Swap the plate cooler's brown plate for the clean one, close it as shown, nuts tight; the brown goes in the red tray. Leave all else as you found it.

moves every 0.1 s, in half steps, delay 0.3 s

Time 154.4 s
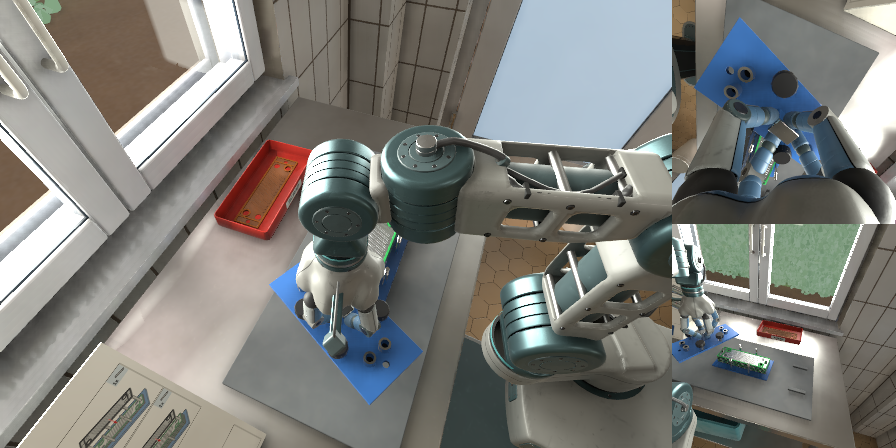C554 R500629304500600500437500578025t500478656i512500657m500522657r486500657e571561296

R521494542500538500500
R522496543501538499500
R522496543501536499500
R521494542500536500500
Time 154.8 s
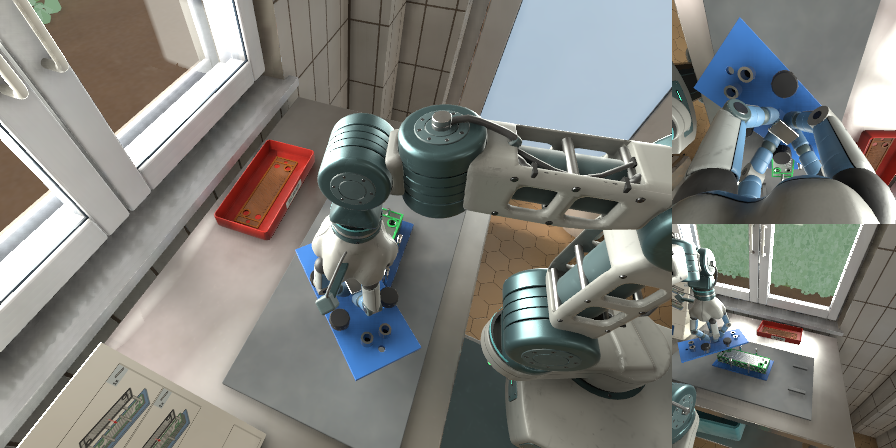C554 R504629314500600500461500592025t500478656i512500657m500522657r486500657e574561297

R521494542500538500500
R521496542500538500500
R521496542500538500500
R521496542503536500500
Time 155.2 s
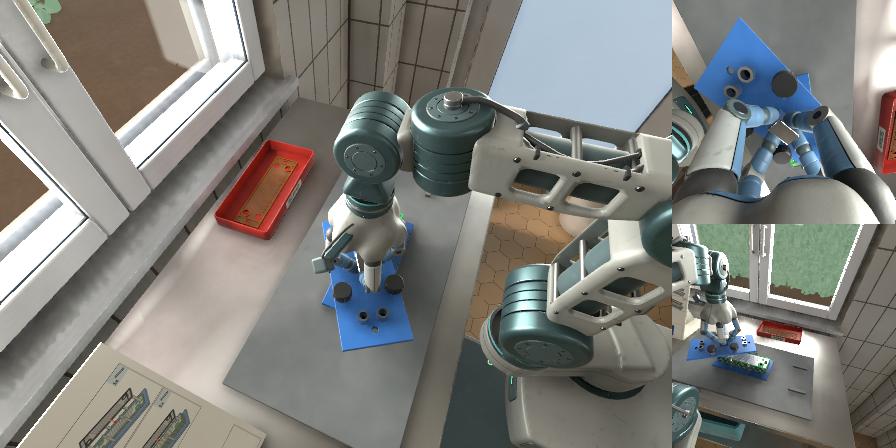C554 R509630323500600500489500599025t500478656i512500657m500522657r486500657e576561297

R521494542503536500500
R521494539500536500500
R518494536500532500500
R515496528500524500500
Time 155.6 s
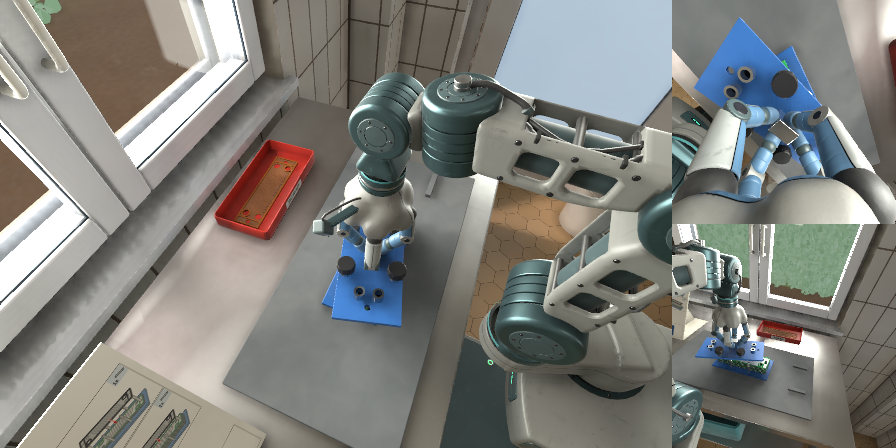C554 R514630333500600500520500598025t500478656i512500657m500522657r486500657e577561298

R509494517500516500500
R504494507
hold
hold
